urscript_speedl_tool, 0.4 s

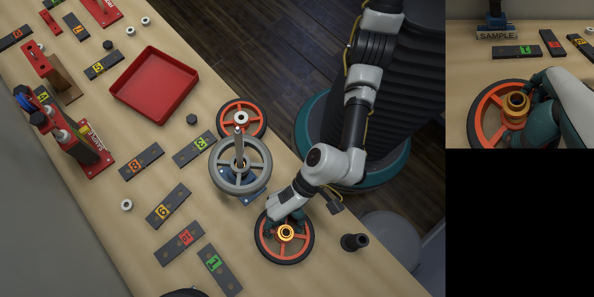R 94 806 82, 9 86 -50, -98 0 -19, 40, tips 15 9 124, 15 84 125, 6 44 72, -10 41 62, -22 39 58. Base. Camera 1626, -7 93 36, 100 8 0

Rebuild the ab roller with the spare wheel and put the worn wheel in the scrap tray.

speedl(in_tool([0.049, 0.001, -0.083, 0.01, 0.00, -0.01]), a=5)
rq_move(152)
set_thumb([0.000, 0.000, 0.000])
set_index([0.000, 0.000, 0.000])
set_middle([0.000, 0.000, 0.000])
set_ring([0.000, 0.000, 0.006])
set_little([0.000, 0.000, 0.003])
set_base([0.000, 0.000, 0.000])
